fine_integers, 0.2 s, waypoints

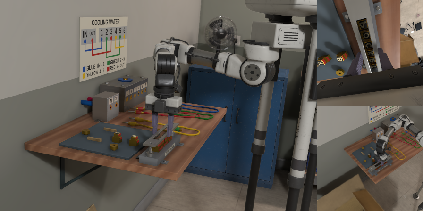R 608 128 71, -1 0 -100, -87 49 1, 39. Base. Camera 847 1292 470, -18 -95 -25, -98 17 6
60793,12774,7070,15833,-27039,-24,3890,0,0,0

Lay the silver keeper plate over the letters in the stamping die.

60882,12763,6770,15893,-27142,-72,2918,-8,0,0
